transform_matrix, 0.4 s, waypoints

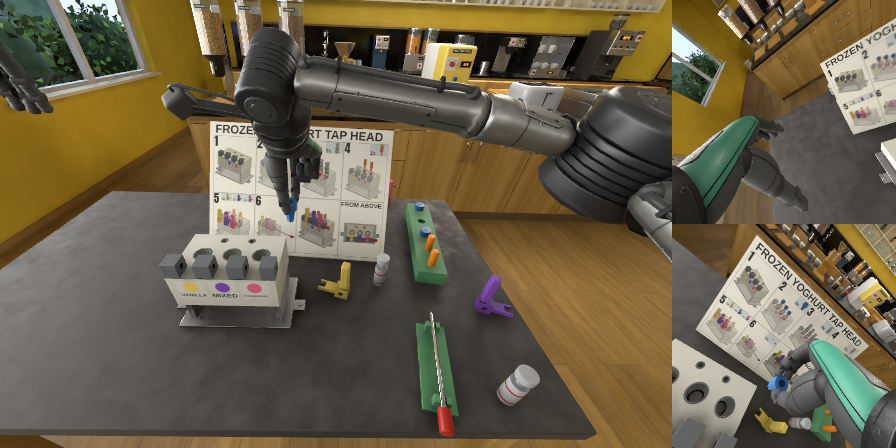R 540 -25 206, 0 0 -100, 98 -21 0, 18, tips 16 28 125, 24 60 126, 6 62 126, -10 43 56, -22 42 51. L 580 315 340, 1 0 -100, -100 1 -1, 96, tips 15 12 123, 21 -106 124, 4 -106 125, -13 -107 122, -28 -104 102. Base. Head -12 28. Camera 156 -19 437, 78 -18 -59, -21 -98 3
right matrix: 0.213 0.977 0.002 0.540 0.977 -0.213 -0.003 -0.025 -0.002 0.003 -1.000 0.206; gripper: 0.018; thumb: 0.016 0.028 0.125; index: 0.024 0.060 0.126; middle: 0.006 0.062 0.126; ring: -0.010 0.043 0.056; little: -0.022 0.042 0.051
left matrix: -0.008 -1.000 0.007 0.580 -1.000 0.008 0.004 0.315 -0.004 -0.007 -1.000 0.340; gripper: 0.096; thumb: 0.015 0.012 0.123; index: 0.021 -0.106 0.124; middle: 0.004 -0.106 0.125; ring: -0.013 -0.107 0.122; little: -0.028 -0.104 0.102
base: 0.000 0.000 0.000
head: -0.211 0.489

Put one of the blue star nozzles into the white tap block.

right matrix: 0.212 0.977 0.003 0.528 0.977 -0.212 0.000 0.077 0.001 0.003 -1.000 0.195; gripper: 0.003; thumb: 0.017 0.045 0.120; index: 0.022 0.051 0.123; middle: 0.006 0.055 0.123; ring: -0.010 0.042 0.056; little: -0.021 0.041 0.052
left matrix: -0.009 -1.000 0.015 0.580 -1.000 0.009 0.004 0.315 -0.004 -0.015 -1.000 0.339
